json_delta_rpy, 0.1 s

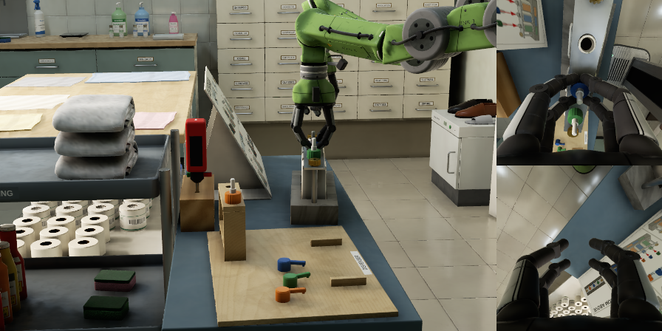R 433 -437 169, 0 0 -100, 63 78 0, 30, tips 19 -23 146, 18 23 147, -18 23 147, -18 -23 147. L 444 -132 145, 0 1 -100, -99 -13 0, 0, tips 19 9 145, 18 -8 146, -18 -5 145, -18 8 146. Base. Camera 433 1471 519, 9 -96 -26, -100 -9 -1

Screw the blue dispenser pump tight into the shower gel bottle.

{"left": {"thumb": {"thumb_x": 0.0, "thumb_y": 1.5, "thumb_z": 0.3}, "index": {"index_x": 0.0, "index_y": -2.2, "index_z": 1.2}, "middle": {"middle_x": 0.0, "middle_y": -3.3, "middle_z": 1.2}, "ring": {"ring_x": 0.0, "ring_y": 3.2, "ring_z": 1.1}}}
